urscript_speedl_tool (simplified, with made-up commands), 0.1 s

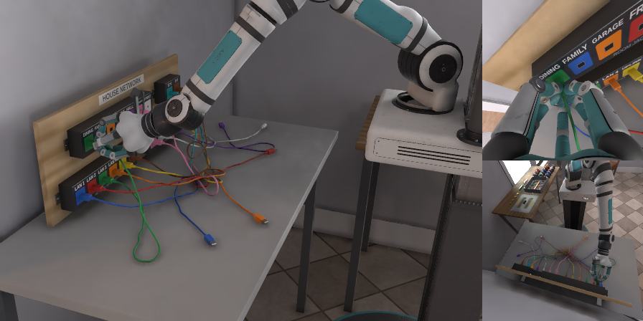R -326 524 1224, -84 46 29, 43 89 -14, 3, tips 0 -13 144, 12 1 145, 5 7 145, -4 6 145, -11 0 145. Base. Camera 707, 1 41 91, 100 -3 0

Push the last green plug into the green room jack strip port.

speedl(in_tool([-0.002, 0.037, -0.036, 0.00, 0.00, 0.00]), a=5)
rq_move(255)
set_thumb([0.000, -0.146, 0.086])
set_index([0.205, -0.066, 0.145])
set_middle([0.130, 0.181, 0.150])
set_ring([-0.131, 0.180, 0.150])
set_little([-0.206, -0.061, 0.145])
set_base([0.006, 0.000, -0.01])
